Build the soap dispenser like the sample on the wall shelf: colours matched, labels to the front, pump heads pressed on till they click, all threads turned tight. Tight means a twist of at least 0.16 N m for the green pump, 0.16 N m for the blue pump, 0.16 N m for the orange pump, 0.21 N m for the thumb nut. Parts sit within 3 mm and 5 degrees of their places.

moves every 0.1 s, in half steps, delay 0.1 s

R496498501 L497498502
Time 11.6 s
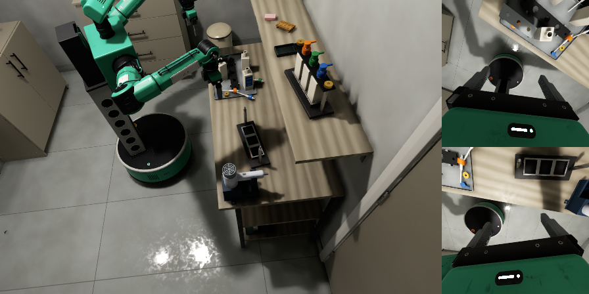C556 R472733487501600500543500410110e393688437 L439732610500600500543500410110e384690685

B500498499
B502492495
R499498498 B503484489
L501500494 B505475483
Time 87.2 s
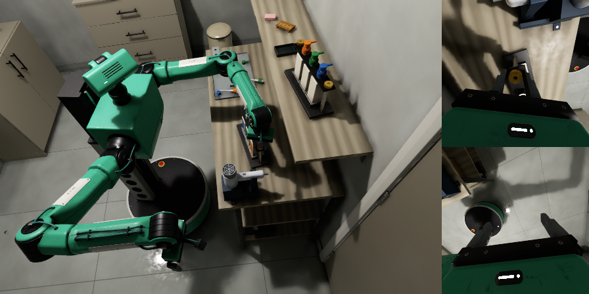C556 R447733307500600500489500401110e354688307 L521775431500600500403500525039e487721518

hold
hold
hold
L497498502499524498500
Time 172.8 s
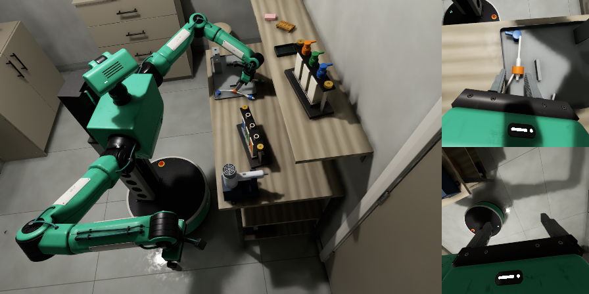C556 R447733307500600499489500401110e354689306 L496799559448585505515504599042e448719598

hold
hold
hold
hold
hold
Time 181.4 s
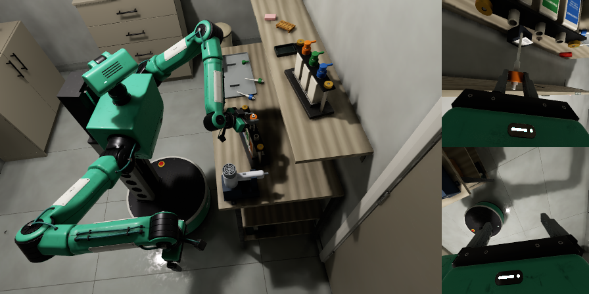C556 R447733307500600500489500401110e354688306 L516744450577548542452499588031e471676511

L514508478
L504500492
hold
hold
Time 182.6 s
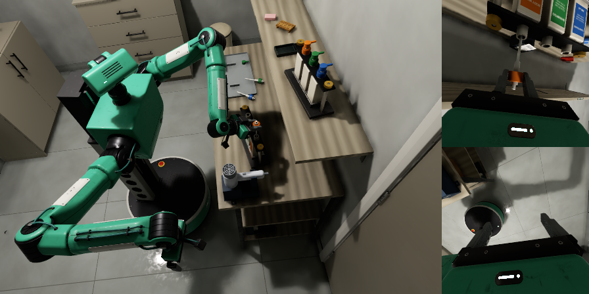C556 R447733307500600500489500401110e354688306 L519752446576549542452500588031e473681506

L497544502
L497532502
L497522502
L500512503
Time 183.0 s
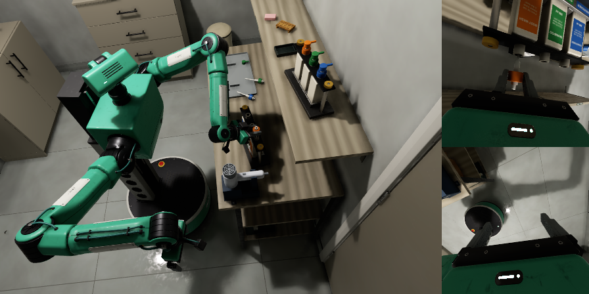C556 R447733307500600500489500401110e354688306 L519761446576550542452500588031e475686503

L500504503
hold
hold
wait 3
L498514501
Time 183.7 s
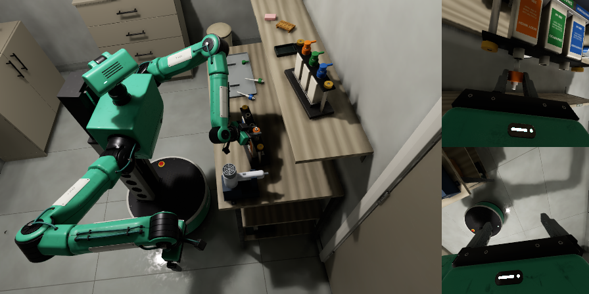C556 R447733307500600500489500401110e354688306 L519762446576550542452500588031e476687503

L498528501
L498530501502500499500
L497522502
L497518502
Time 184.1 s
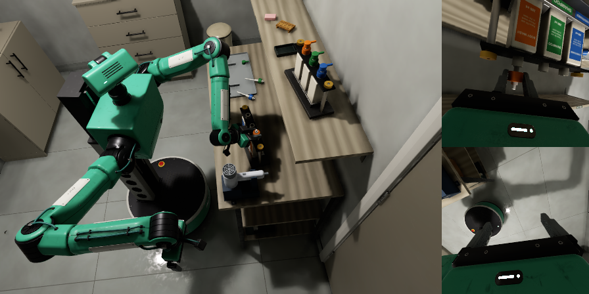C556 R447733307500600500489500401110e354688306 L519767446576549542452499588031e477690501

L497516502
L498508501
hold
L500498503
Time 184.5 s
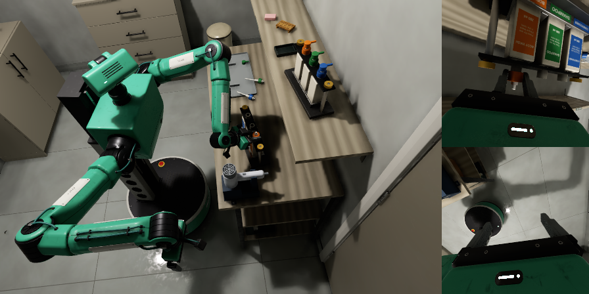C556 R447733307500600500489500401110e354688306 L519771446576549542452499588031e478693500

hold
hold
L497502502
L497504502500500500516
L498504501
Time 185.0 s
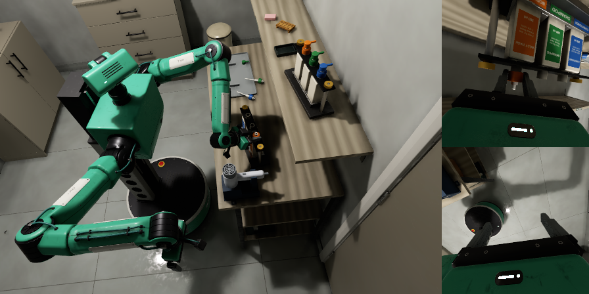C556 R447733307500600500489500401110e354688306 L519771446576549542452499588031e478693500

hold
hold
L498498504498500501500
L497498502496500508500
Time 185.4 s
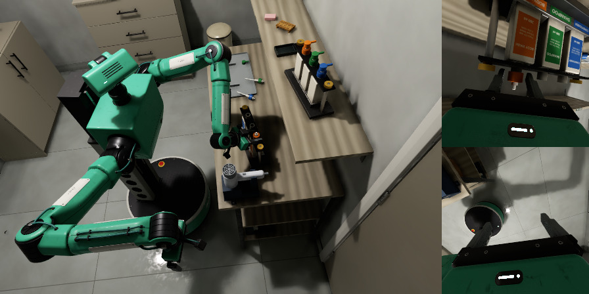C556 R447733307500600500489500401110e354688306 L519772446576549542452499588047e478693500

L498498501491500516500
L498498501486500525500
L496498501480500534500
L496498501477500538500e509506555
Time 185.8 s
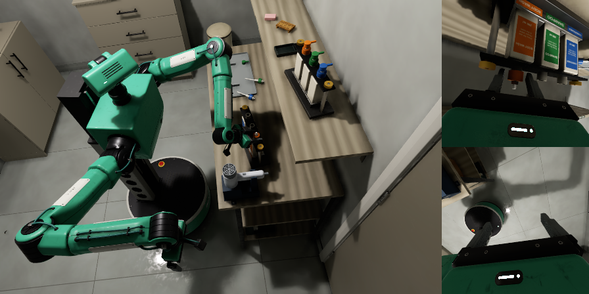C556 R447733307500600500489500401110e354688306 L519772446568563538452499588047e479693506

L496498501479500537500
L494498499479500537500
L494500499477500538500
L496500501477500538500
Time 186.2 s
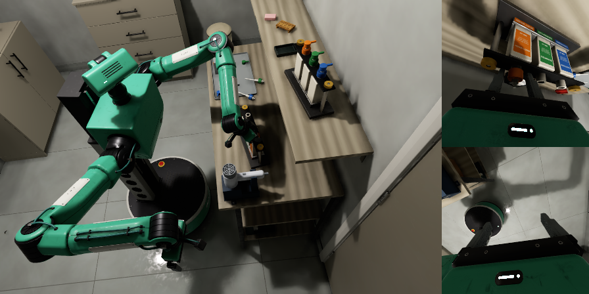C556 R447733307500600500489500401110e354688306 L518772445546585526452499588047e481696518

L496500501479500537500
L494500499479500537500
L494498499479500537500
L494500499480492534500
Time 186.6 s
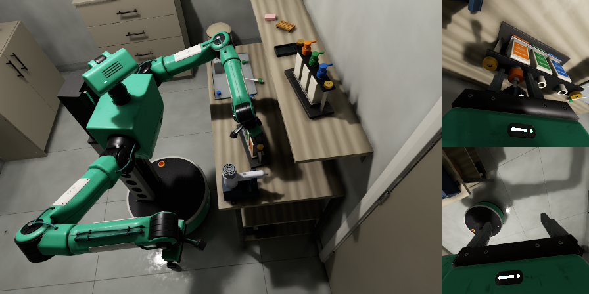C556 R447733307500600500489500401110e354688306 L517772445520597511452500588047e483702527

L497500500481478528500
L498498501487454516500
L497498502493430507500
L496498501497414502500
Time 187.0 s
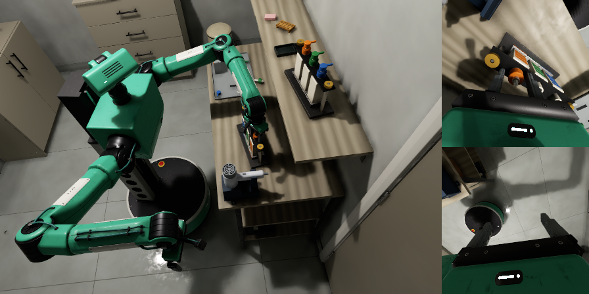C556 R447733307500600500489500401110e354688306 L517772445502600501437500578047e484708531

L498498501498410501500
L498498501500420500500e496482491
L498498504501432502500
L498498504500452500500
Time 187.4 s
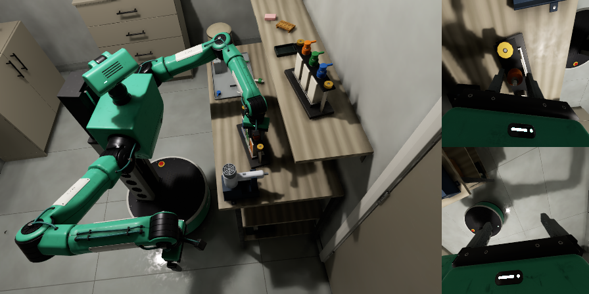C556 R447733307500600500489500401110e354688306 L517772445500600500403500525047e484706531

L500498503500470500500
L500498503500486500500
hold
hold
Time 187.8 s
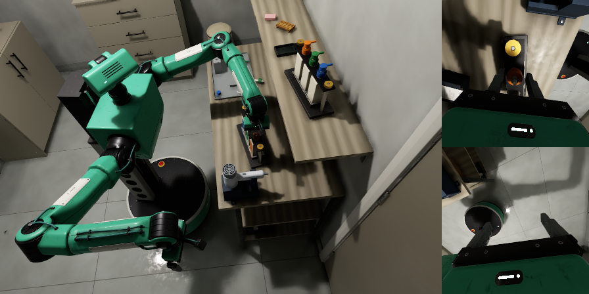C556 R447733307500600500489500401110e354688306 L517772445500600500400500499047e483704530

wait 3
L498498504
L499498506500500500481
L499498506
hold
hold
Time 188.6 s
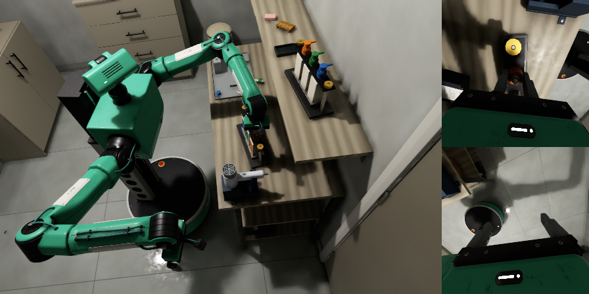C556 R447733307500600500489500401110e354688306 L517772445499600500400499499032e483704531

hold
L498500504
L498502504500508500500
L498502501500546500500
L498502501500586500500
L498502501499604498500
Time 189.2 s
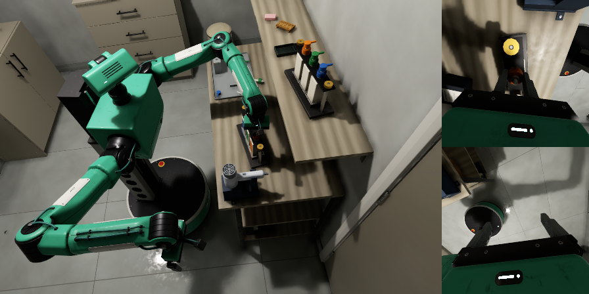C556 R447733307500600500489500401110e354688306 L517772445499600500401499514032e483705531

L497502502497610500500
L497502502498610501500
L498502501500608500500
L498502501500608500500
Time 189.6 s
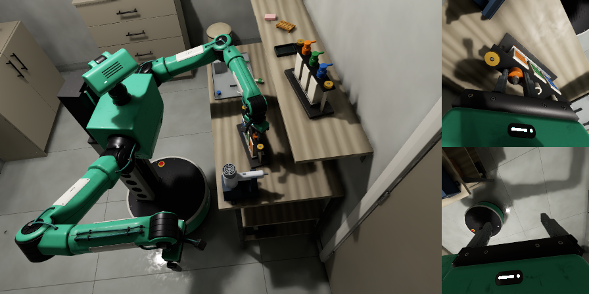C556 R447733307500600500489500401110e354688306 L517772445499600500441500581032e484710532

L498502501498608501500e503514500
L497502502498610501500
L497502502497610500500
L497502502497610500500
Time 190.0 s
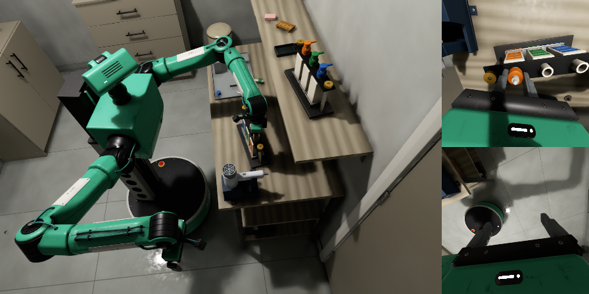C556 R447733307500600500489500401110e354688306 L517773446500600501518499598032e485712532

L496502501498610501500
L496502501498610501500
L496502501498608501500
L496500501498610501500e502510496
